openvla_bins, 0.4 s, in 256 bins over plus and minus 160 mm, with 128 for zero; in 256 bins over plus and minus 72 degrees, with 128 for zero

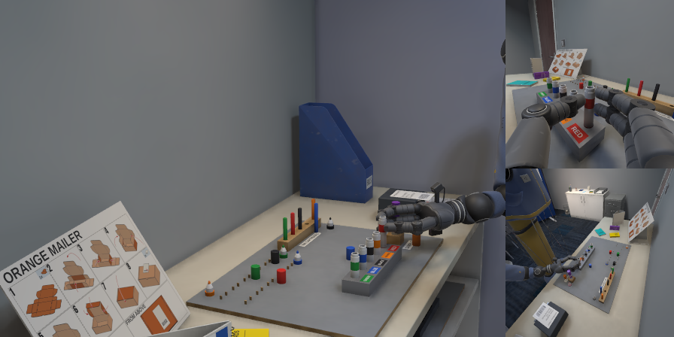R 329 138 1606, -94 14 -30, -33 -18 93, 13, tips 0 -18 175, 15 17 177, -15 18 176. Base. Camera 603, -3 -97 -23

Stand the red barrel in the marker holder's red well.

129 132 129 128 128 128 0 128 128 128 128 128 128 128 128 128 128 128 128
